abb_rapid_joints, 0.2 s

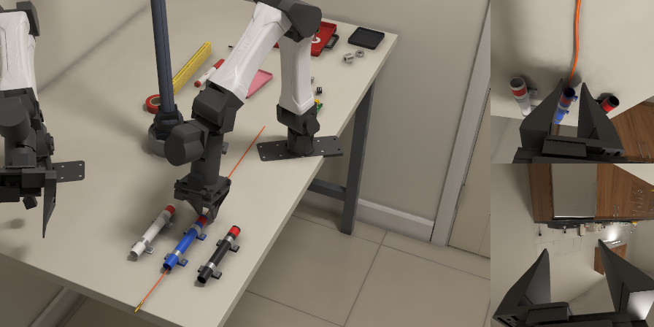R joints 3 -45 164 -10 91 -10, 355 -298 910, 95 2 -31, -8 98 -18, 75. L joints 51 6 121 34 96 18, 260 57 819, 28 -17 -95, 53 85 0, 29. Camera 1327 -48 1836, -76 13 -64, 17 99 1
T_ROB_R: MoveAbsJ [2.8,-45.3,163.8,-10.4,91.4,-10.3], vmax, fine, tool0;
T_ROB_R: g_MoveTo 75.0;
T_ROB_L: MoveAbsJ [51.4,6.4,121.4,34.2,96.2,18.3], vmax, fine, tool0;
T_ROB_L: g_MoveTo 29.0;

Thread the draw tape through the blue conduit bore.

T_ROB_L: MoveAbsJ [51.4,4.7,120.2,37.5,96.3,18.4], vmax, fine, tool0;
T_ROB_L: g_MoveTo 48.3;
